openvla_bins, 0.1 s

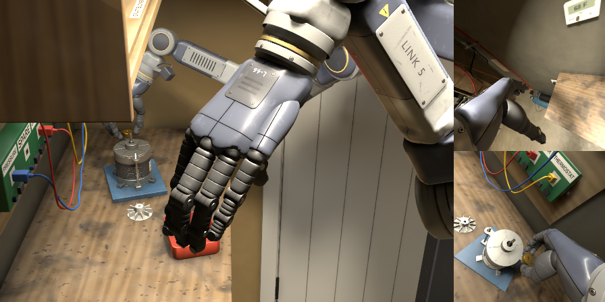R -244 -47 1544, 1 87 49, -92 21 -35, 28, tips 15 25 124, 24 68 125, 7 68 125, -10 40 66, -22 39 59. L -6 45 592, -7 84 53, 66 -36 66, 96, tips 15 12 123, 21 -106 124, 4 -106 125, -13 -107 122, -28 -104 102. Base. Camera 1678, 0 -88 -48

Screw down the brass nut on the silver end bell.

128 128 128 127 95 109 54 128 128 128 128 128 128 128 128 128 128 128 128 128 128 128 128 128 128 128 128 128 255 128 128 128 128 128 128 128 128 128 128 128 128 128 128 128 128 128 128
